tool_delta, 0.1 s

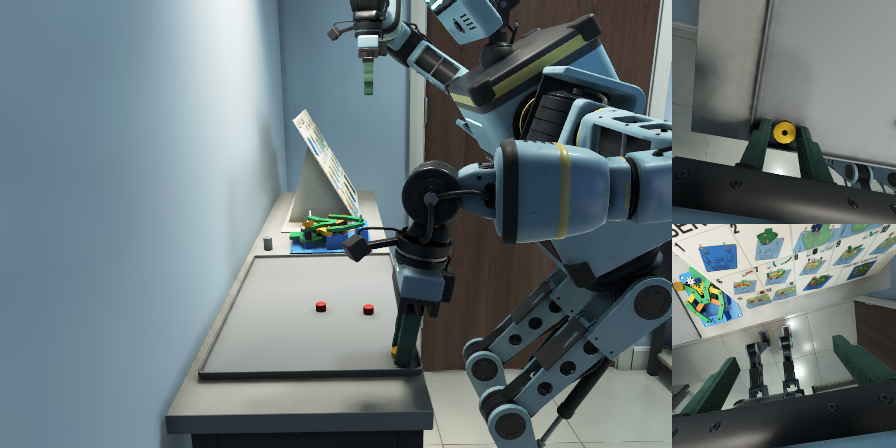R 78 36 1352, 0 100 0, 5 0 100, 110. L 77 342 625, -17 99 1, 4 0 100, 31. Base. Camera 1181, -1 27 96, 100 3 0

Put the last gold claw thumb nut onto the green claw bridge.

R500500500 L500500500500500500469 B500500500
